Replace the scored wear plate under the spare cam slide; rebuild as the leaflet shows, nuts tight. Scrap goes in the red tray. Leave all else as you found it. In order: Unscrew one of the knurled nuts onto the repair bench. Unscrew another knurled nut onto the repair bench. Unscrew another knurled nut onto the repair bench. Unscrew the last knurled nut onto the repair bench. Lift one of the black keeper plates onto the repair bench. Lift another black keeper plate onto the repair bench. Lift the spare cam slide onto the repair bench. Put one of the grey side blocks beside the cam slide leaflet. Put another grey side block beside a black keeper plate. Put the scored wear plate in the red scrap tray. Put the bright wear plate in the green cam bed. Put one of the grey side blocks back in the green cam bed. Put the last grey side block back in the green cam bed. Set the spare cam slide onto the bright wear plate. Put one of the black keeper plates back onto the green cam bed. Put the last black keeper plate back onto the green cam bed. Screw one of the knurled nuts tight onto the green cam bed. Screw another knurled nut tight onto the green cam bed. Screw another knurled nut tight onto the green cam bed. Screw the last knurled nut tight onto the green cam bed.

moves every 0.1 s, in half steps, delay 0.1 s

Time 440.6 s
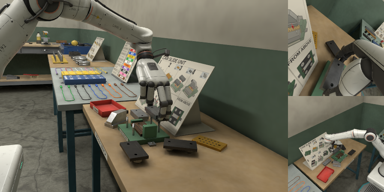C515 R514574471501600501537501407101t522506677i533629678m509629678r486560580l469560572e427485426

R499488494500498500500
R501480487500494500500
R507478471500486500500
R513482450500474500500
R516490436500466500500
R517492429500462500500
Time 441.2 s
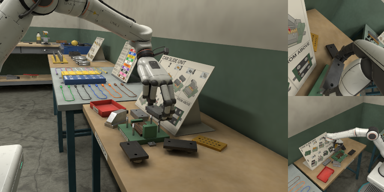C515 R517571463500600501551501414101t522506677i533629678m509629678r486560580l469560572e422478418

R518492431500464500500
R518492431500464500500
R518492431500464500500
R520492430499464498500
R518496433499464498500
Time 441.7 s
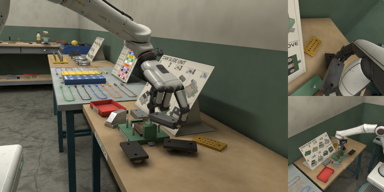C515 R522572445498600500578502437101t522506677i533629678m509629678r486560580l469560572e414470403

R516504436499466498500
R516514436501466497500
R518522433502466499500t501550492r500501499
R518528433500464500500
R517536435499466498500
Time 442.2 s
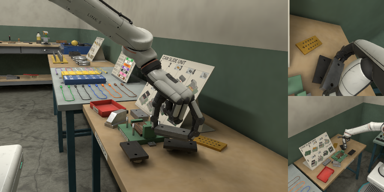C515 R527577427498600500594502467101t521507677i533629678m509629678r486560579l469560572e411467394

R513542446501472497500
R508542464501482497500
R503536481501492497500
R501524493
R499510498499500498500
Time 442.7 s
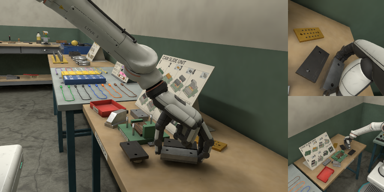C515 R530590417498600500599502486101t521506677i534629678m509629678r486561579l469560572e415468392

hold
Rt504550493
hold
hold
hold
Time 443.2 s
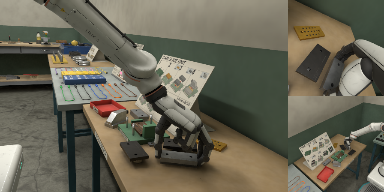C515 R530591417499600499599501486101t521506677i533629678m509629678r486561579l469560572e415468392

R499498498t502538497i499481500m500480498
Rt500513500i500494500m500493499
Rt500499500i500501500m500501500
Rt500499500i500501500m500501500
Rt500499500i500502500m500502500
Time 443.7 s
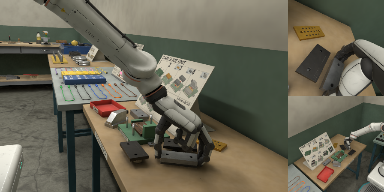C515 R530591417499600499599501486106t521503677i534630678m509630678r486561579l469560572e415468392

R497496499t500499500i500502500m500502500
R497488499t500495500i500506500m500506500r500499502l500499502
R497480499t500493500i500507500m500506500l501496504
R497476499t500495500i500504500m500503500r500499507l500499506
R497476499t500499500i500499500r500499505l501497505
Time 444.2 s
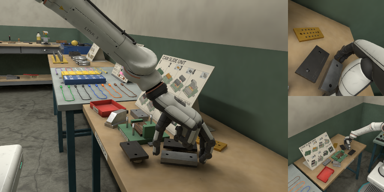C515 R530587417499600499599501485120t521496677i534638678m509637678r486559583l469557576e414467392

Rm500499500r500496506l501499507
R497494499r500498507l501499506
Rr500500506
Rr500501504l501500502
Rt500503500i500498500m500497500r500500502l501500501
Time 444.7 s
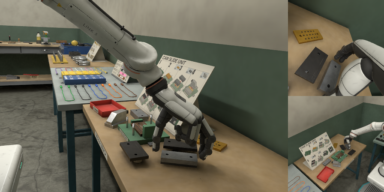C515 R530585417499600499599501485118t521497677i534636678m509636678r486557592l469556584e413467391

R498490501t500508500i500492500m500492500
R495480504500498500500t500512500i500489500m500488500
R494476507t500511500i500489500m500488500
R493478510500498500500t500511500i500489500m500488500
R488480518500494500500t500510500i500489500m500488500
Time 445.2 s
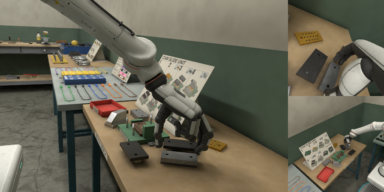C515 R529582419499600499599501486091t522510677i534622678m509622678r486557593l470556584e411467391

R483484525502490499500t500510500i500489500m500488500
R481486530502490499500t500510500i500488500m500488500
R480484533500490500500t500509500i500488500m500488500
R477484536500488500500t500509500i500494500m500495500
R473484543502486499500t500509500i500495500m500496500
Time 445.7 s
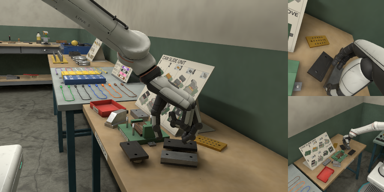C515 R524577428500600499600500496054t521527677i534603678m509602678r486557593l470556584e405465391

R472484545503486501500t500504499i500496499m500496499r500500499l500500499
R472484545503484501500t500499500i500497500m500498500r500500501l500500501
R472484545503484501500t500501500i500499500m500499500r500500501l500500501
R472484545502486499500t501511498i499495499m500496499r500501498l500500498
R472488545500486500500t500502500i500501500m500501500r500501500l501500500
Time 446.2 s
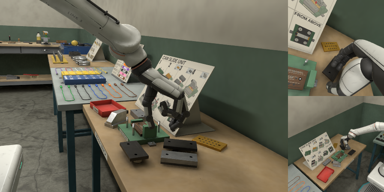C515 R517574439500600500600500509046t522532676i534599678m509599678r486557594l470556585e402464390

R472492545501486502500t500499500i500502500r500500501
R473494547503484501500t499496501l500500501
R472496545503484501500
R473498543502486499500
R473498543502486499500
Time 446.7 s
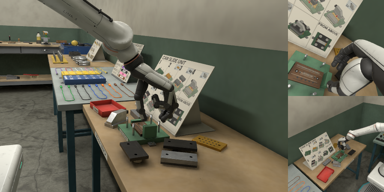C515 R509572453501600500597499524045t521533676i533600678m509600678r486557594l469555585e399464391

R474498540503486501500
R478500538503488501500
R482506530503490501500
R484510522502492499500
R488514516502494499500
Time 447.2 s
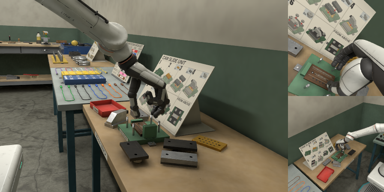C515 R504573462501600500594499534045t521533676i533600678m509600678r486557594l469555585e398464392

R491516515503496501500
R493520510501496502500
R495520504
R496522502
R497520499
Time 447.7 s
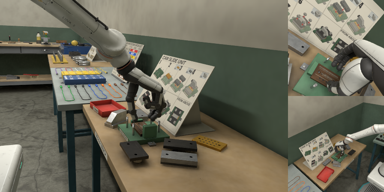C515 R502579466500600501593499537045t521533676i533600678m509600678r486557594l469555585e401465394

R499512498
R499502498
hold
hold
R499508503
R497520508498500501500
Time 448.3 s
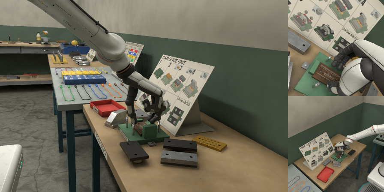C515 R502581466500600501593499537045t521533676i533600678m509600678r486557594l469555585e402465394

R499522507
R499516503
hold
hold
hold
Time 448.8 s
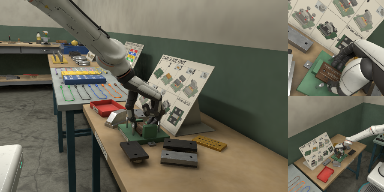C515 R502585468500600500593500537045t521534676i533600678m509600678r486557594l469555585e404466397

Rt500503500i500498500m500498500
Rt500505500i500496500m500495500
hold
Rt500505500i500501500m500501500
Rt500504500
Rt500499500i500501500m500499500
Rt501512497i500493499m500492498r500500498l501500498
Rt503525492i499486497m499486495r500500496l501501496
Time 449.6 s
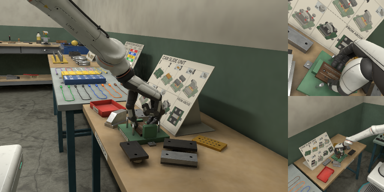C515 R502585468500600500593500537039t521538676i533598678m509598678r486557594l469555585e404466397

Rt504536487i498483495m499482493r500500496
Rt504536488i498485496r500500496l501501496
Rr500500496l501501497
Rr500500496l501501497
R498500496r499501496l500501497
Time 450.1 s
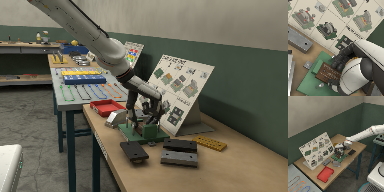C515 R502585468500600500593500537036t520539676i533594677m509597678r486557588l470557579e404466397

Rr499501496l500500497
Rr500501496l500501497
hold
R499500498501502502500r500501497l500501497
hold
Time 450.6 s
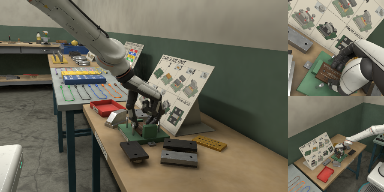C515 R502585468500600500593500537036t520539676i533594677m509598678r486558582l470559574e404466397

R498498496498504501500r499502498
hold
R499498498500504500500
hold
hold
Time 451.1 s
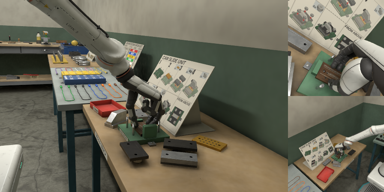C515 R502585468500600501594500533035t519539676i533593677m509598678r486560580l469559572e404466397

hold
R501496497
R501494497
R499492498
R499490498
R499488498
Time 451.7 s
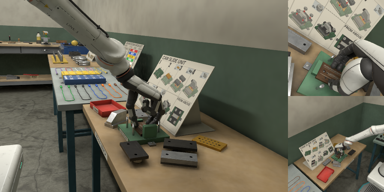C515 R502585468500600500594500533035t519539676i533593677m509598678r486560580l469559572e404466397

R499488498
R499488498
R499488498
R499488498
R499488498
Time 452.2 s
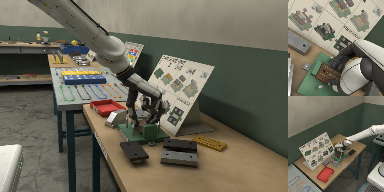C515 R502583468500600500594500533035t519539676i533593677m509598678r486560580l469559572e403465396

R499478498
R499474498
R499480498
hold
hold
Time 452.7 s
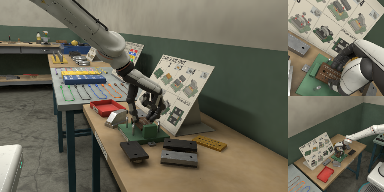C515 R502579468500600500594500533035t519539676i533593677m509598678r486560580l469559572e402465395

R499480498
R496462500
R489450514500498500500
R478454529
R467472549500496500500
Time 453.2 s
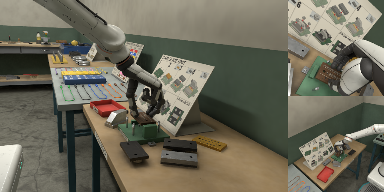C515 R501572470500600501594500534035t519539676i533593677m509598678r486560580l469559572e399464393

R457488565500494500500
R447498578500494500500
R441500585500494500500
R441500589500494500500
R439502590503494501500
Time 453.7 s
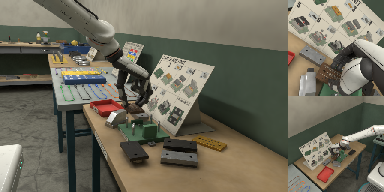C515 R487571490500600500592500538035t519539676i533593677m509598678r486560580l469559572e399465400

R441504589503492501500
R441506589503492501500
R440506588502494499500
R440506588502494499500
R443508584503492501500
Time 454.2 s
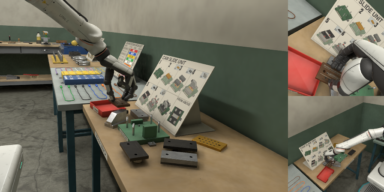C515 R473573513501600500590499543035t519539676i533593677m509598678r486560580l469559572e400468410

R447510578
R459508560503496501500
R469506544502496499500
R484508522
R492512508
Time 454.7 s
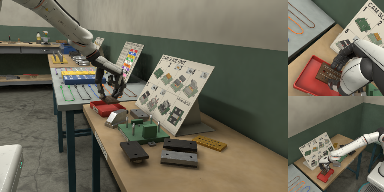C515 R460577533501600500588499547035t519539676i533593677m509598678r486560580l469559572e400473423

R498508501
hold
hold
hold
R499506494
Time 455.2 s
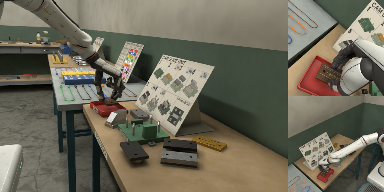C515 R459579534501600501588499548035t519539676i533593677m509598678r486560580l469559572e400474423

R499520492
R499532492
R498534496
R499526498
R499514498
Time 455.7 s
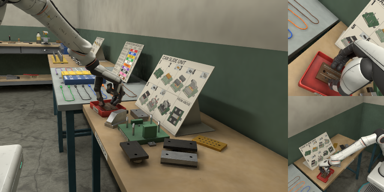C515 R459587533501600501588499548035t519539676i533593677m509598678r486560580l469559572e401475425

R498504496500500500500
R498500496
hold
R499500498499500503500
hold
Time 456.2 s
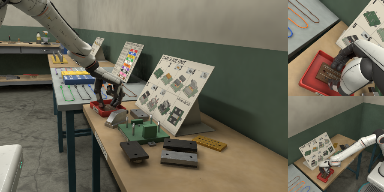C515 R459588533501600501588498548035t519539676i533593677m509598678r486560580l469559572e401475426

hold
R498502496t506535488r500502500
Rt505526492i499491497m499487495r500500502l501499502
Rt503508497i500500499m499495498r500498509l501497508
Rt502496500i500506501m500501500r500498507l501498507
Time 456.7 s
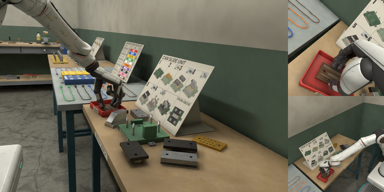C515 R459588533501600501588498548036t520539676i533594677m509598678r486559583l469557575e401475426

Rt502494500i500506501m500502500r500498510l501498509
R501496497t501492501r500499507
R501482497m500504501r500499504l500500503
R501466497r500500501l500500501
R502456495m500501500
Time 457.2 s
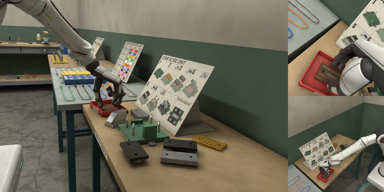C515 R459585533500600501588499548046t522533676i533600678m509600678r486557593l470556584e401475425

R507456490500498500500m500499500
R520468476
R534482459500496500500
R550486441500494500500t500501500
R562484427500494500500
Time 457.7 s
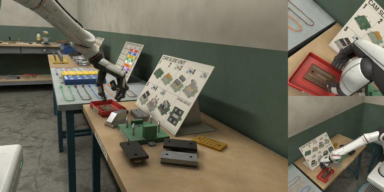C515 R467578525501600501586499551045t522533676i533600678m509599678r486557593l470555584e402471417

R569482419501494502500
R569484419501494502500
R569486419500492500500
R569486419499492498500
R568488422497494499500
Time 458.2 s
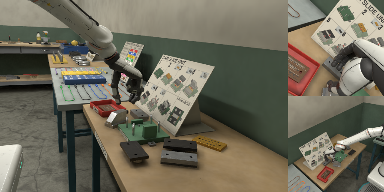C515 R486574503500600501582499557045t522534676i533600678m509599678r486557593l470555584e404467405

R568490422498494501500
R567492420500494500500
R569490419499494498500
R571488418499492498500
R570490421500492500500
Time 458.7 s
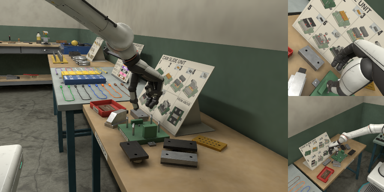C515 R504572484500600501579500561045t522534676i533600678m509599678r486557593l470555584e406467400

R569492419500492500500
R569490419499492498500
R570490417499494498500
R569490419499494498500
R572494425500492500500
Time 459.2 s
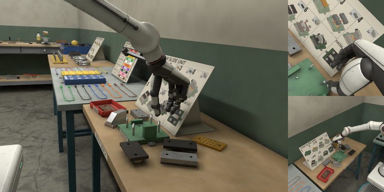C515 R525570460500600501574500567045t522534676i533600678m509599678r486557593l470555584e415469395

R578498429500492500500
R586508447499492498500
R591518469499490498500
R595528493499490498500
R592536510499490498500
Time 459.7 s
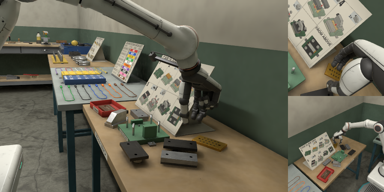C515 R547573448499600500568500573045t522534676i533600678m509599678r486557593l470555584e430475395

R573538516499492498500
R551536512501496497500
R530536509
R512538503
R503522501501500497500
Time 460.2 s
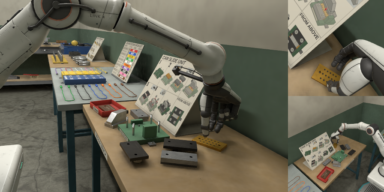C515 R562585451499600500564501577045t522534676i533600678m509599678r486557593l470555584e449491399

R498506501
R498498501501500497500
hold
R497498499
hold
hold
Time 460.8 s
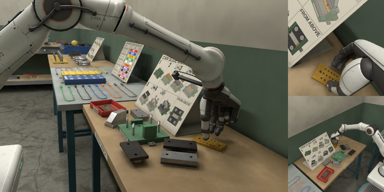C515 R562586451500600500564500577045t522534676i533600678m509599678r486557593l470555584e449491399

hold
R497498499
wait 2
R495510502497500499500
R491520504
R493524503
R497516499
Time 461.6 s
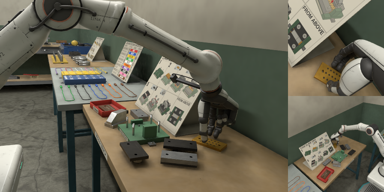C515 R561589452500600499564501577045t522534676i533600678m509599678r486557593l470555584e449491399

R497508499
hold
R497500499
hold
Rt499501501i500497500
Rt500504500i500495500
Ri500499500
Rt500506500i500501500
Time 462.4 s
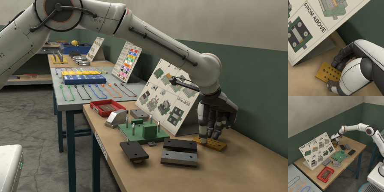C515 R561590452500600499564501577042t521535677i534598678m509600678r486557593l470555584e449491400

hold
Rt500505500
Rt500506500
hold
Rt500507498i500496499m500497499
R500502500500500500500t502520494i499489498m500490497r500500497l500501497
Rt503533489i498483496m499484495r500500496l501501496
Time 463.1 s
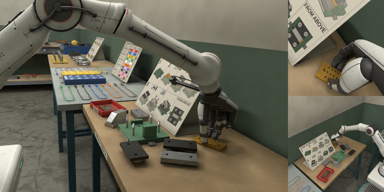C515 R561590452500600499564501577038t521540677i534598678m509599678r486557593l470555584e449491400

Rt504538486i498484495m499482493r500500496
Rt504538486r500500496l501501496
Rr500500496
Rm499482494r500501496l500501497
R497500499r500501496l500501497
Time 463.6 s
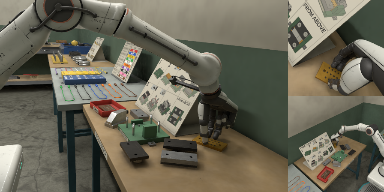C515 R561590452500600499564501577035t520540677i533594677m509599678r486557586l470557578e449491400

hold
Rr499501496l500501497
hold
R499498498500502500500
Rr500502498l500501498
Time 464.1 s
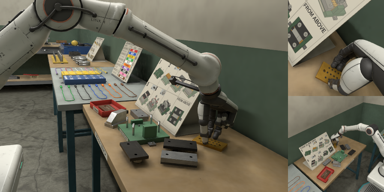C515 R561590452501600499564501577035t520540677i533594677m509599678r486559581l469559574e449491400

R499498498498504501500
R499498498498504501500
R499498498500504500500
R499498498500504500500
hold
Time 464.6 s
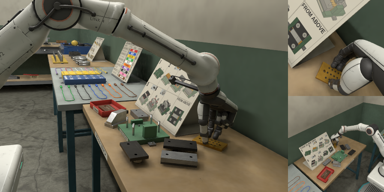C515 R561590452501600499567500574035t519540677i533594677m509599678r486560579l469560572e448490400

hold
hold
R497494499
R497490499
R498482501
R500476500
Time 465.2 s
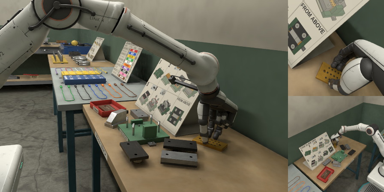C515 R561590452500600499567501574035t519541677i533595677m509599678r486560579l469560572e448490400

R499480498
R499486498
hold
hold
R495482498
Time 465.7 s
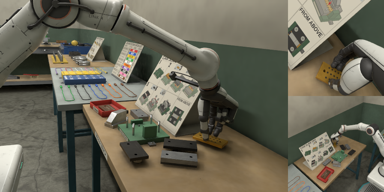C515 R561587452500600498567501574035t518541677i533595677m509599679r486560579l469560572e448489400

R489464496500502500500
R476446491502504499500
R460438485503506501500
R439444481501508502500
R419454481500512500500
